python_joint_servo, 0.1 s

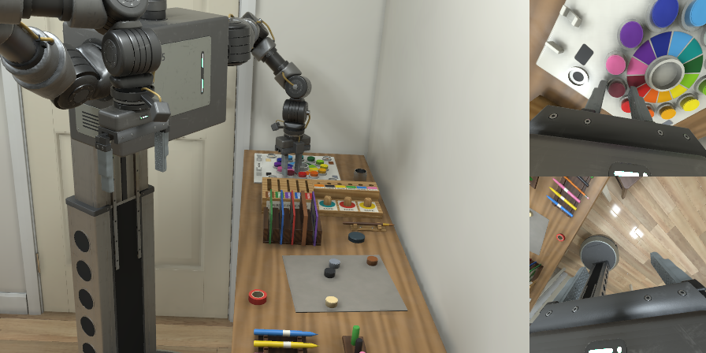R joints 147 53 -123 137 -78 33 167, 361 -348 406, 0 0 -100, 0 -100 0, 110. L joints 95 124 -137 107 -49 -14 46, 53 625 27, 0 0 -100, 40 92 0, 40. Torso joints 818. Base. Camera 1107 -1029 833, -53 75 -39, 80 59 5
right.servo_j([2.572, 0.932, -2.142, 2.383, -1.362, 0.578, 2.915])
right.gripper.move(0.110)
left.servo_j([1.653, 2.162, -2.384, 1.870, -0.860, -0.245, 0.801])
left.gripper.move(0.040)
torso.move(0.818)
base.move(0.000, 0.000, 0.000)

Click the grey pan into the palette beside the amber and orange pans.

right.servo_j([2.572, 0.933, -2.143, 2.382, -1.362, 0.578, 2.913])
left.servo_j([1.640, 2.167, -2.366, 1.881, -0.867, -0.244, 0.805])
